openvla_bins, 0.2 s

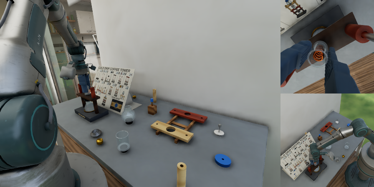R -335 -19 869, 8 94 33, -2 34 -94, 33. Base. Camera 423, -7 -94 -34

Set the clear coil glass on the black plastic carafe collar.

129 132 129 128 128 128 76 128 128 128
